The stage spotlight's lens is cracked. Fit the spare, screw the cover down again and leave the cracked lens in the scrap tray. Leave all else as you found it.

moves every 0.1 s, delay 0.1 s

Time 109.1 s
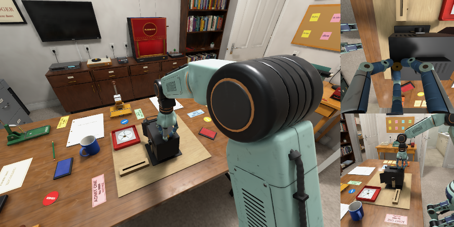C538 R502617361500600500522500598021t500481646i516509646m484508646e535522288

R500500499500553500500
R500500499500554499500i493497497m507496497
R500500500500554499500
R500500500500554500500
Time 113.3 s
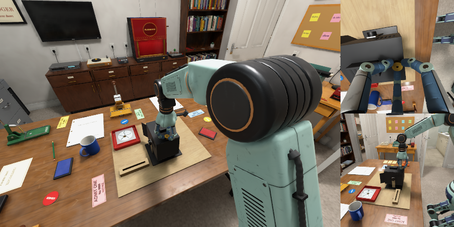C538 R502617361500600499476500403021t500482646i516509646m484509646e535522288

R500500500500534500500
R500500500500549500500
R500500500500553500500
R500500500500554499500
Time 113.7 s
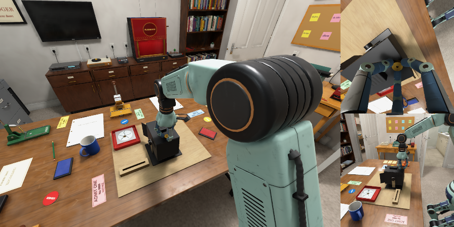C538 R502617361500600500429500430021t500482646i516508646m485510646e535522288

R500500500500554499500
R500500500500554500500
R500500500500554500500
R500500500500554500500
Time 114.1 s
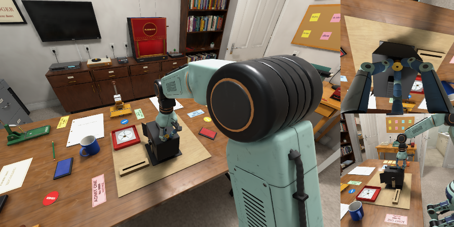C538 R502617361500600500400500505021t500482646i516508646m485510646e535522288

R500500500500553500500
R500500500500553500500
R500500500500554499500
R500500500500555499500i492498497m506494497
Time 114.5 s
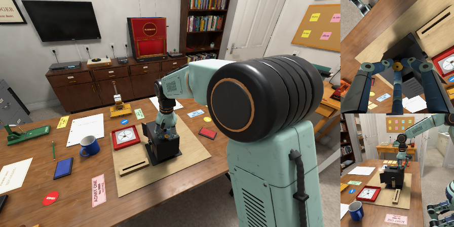C538 R502617361500600500435500576021t500482646i516508646m485510646e535522288

R500500500500554500500
R500500500500553500500
R500500500500554500500
R500500500500554500500
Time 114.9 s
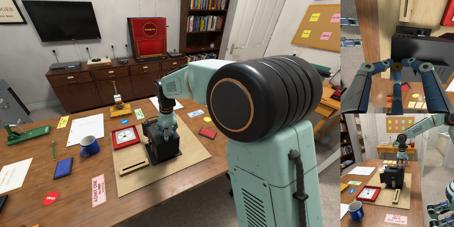C538 R502617361500600499511501599021t500482646i516509646m484509646e535522288

R500500500500555499500
R500500500500554499500
R500500500501554500500
R501500500501554500500
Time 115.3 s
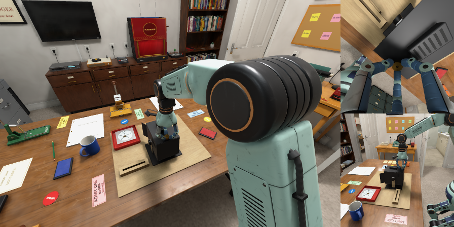C538 R502617361500600500580500559021t500482646i516509646m484509646e535522288

R501500500500555500500
R500500500500554500500
R500500500500554500500
R500499500500542500500t500503499i496498499m503497499
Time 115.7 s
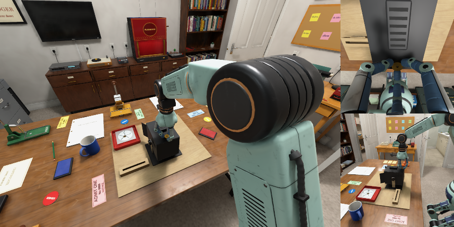C538 R502617361500600500598500481021t500482646i516509646m484509646e535522287

R500499500500519499500t500499500i500499500m501500500
R500498500500492500500t500498500i502501500m498501500
R500496500500466500500t500497500i503502500m497501500
R500496500500450500500
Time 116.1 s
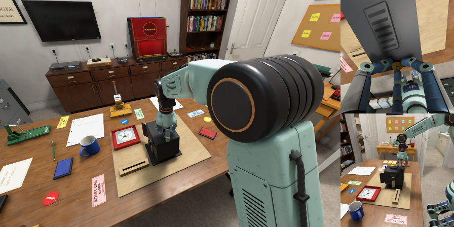C538 R502616361500600500595500469024t500480647i517510646m483510647e535522287

R500498500500446500500t500498500i501501500
R500500500500445500500i501501500m499501500
R500500500499444500500t500499500
R500500500499446500500
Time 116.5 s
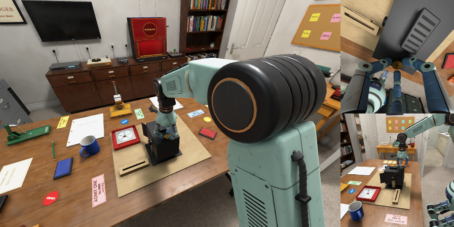C538 R502616361500600500588500548029t500478647i519511646m481511647e535522287

R500500500500445501500
R500500500500445501500
R500500500500445500500
R500500500500445500500
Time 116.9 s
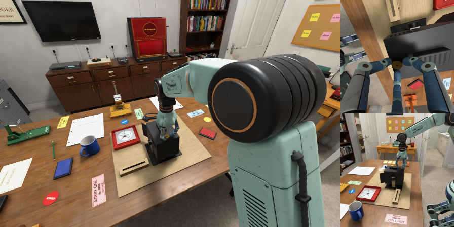C538 R502615361500600500523500597030t500477647i520511646m480511647e535522287

R500500500500445500500
R500500500500445500500
R500500500500445500500
R500500500500445500500
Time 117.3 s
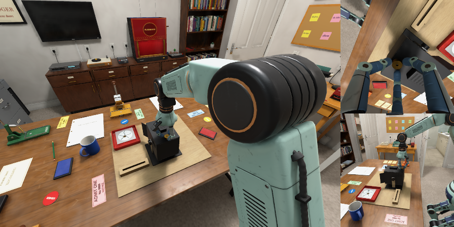C538 R502615361500600500442500582030t500477647i520511646m480511647e535522287

R500500500500446500500
R500500500500446500500
R500500500500445500500
R500500500500445500500
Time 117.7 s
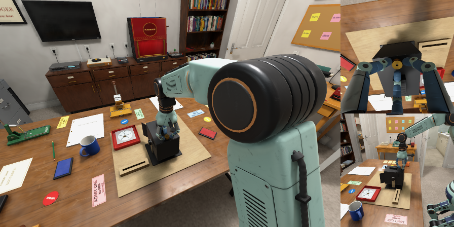C538 R502615361500600500401500512030t500477647i520511646m480511647e535522287

R500500500500445500500
R500502500500458500500t500505500i496498500m504497500
R500504500500481500500
R500504500t500505500i496498500m504497500
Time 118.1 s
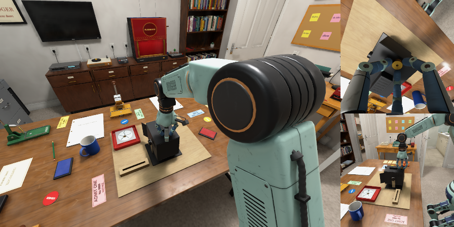C538 R502616361500600500415500447026t500480647i518510646m482510647e535522287

Rt500501500i496498500m505498500
Rt500503498i497498498m504498498
R500501500t500507497i493496496m508496496
Rt500508497i492495496m509496495
Rt500507497m508496496
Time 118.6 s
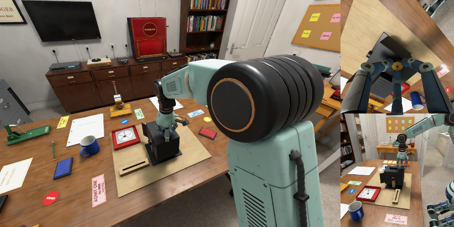C538 R502617361500600500416500446021t500482646i516509646m484509647e535522287

R500501500500503500500
R500500500500522500500
R500500500500543500500i492496496
R500500500500553500500
